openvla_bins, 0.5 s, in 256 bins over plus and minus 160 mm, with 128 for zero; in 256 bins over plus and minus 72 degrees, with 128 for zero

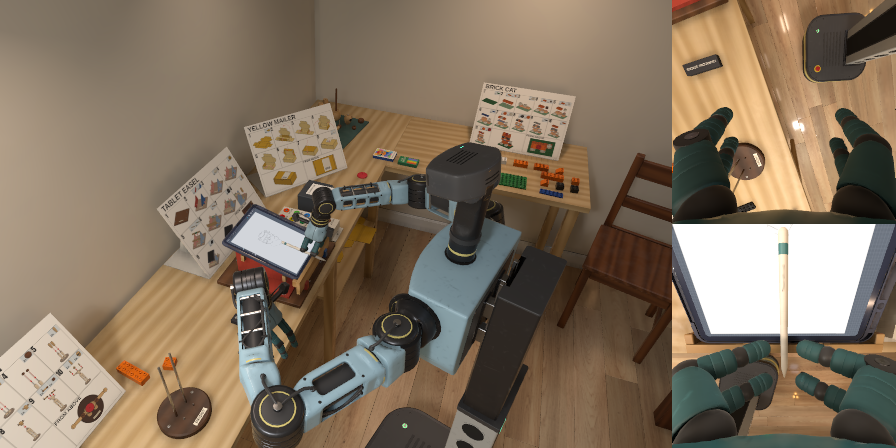R -78 88 1620, -19 71 67, 35 -59 73, 22, tips 19 -19 111, 19 19 110, -19 19 110, -19 -19 110. L -162 278 1201, 10 67 73, 78 41 -48, 107, tips 19 61 131, 19 -61 131, -19 -61 131, -19 62 131. Base. Camera 1212, 1 -77 -64

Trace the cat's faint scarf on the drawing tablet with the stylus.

128 128 128 128 128 128 255 128 95 139 128 160 140 128 159 140 128 96 140 128 128 128 128 128 128 245 128 128 128 128 128 128 128 128 128 128 128 128 128 128 128
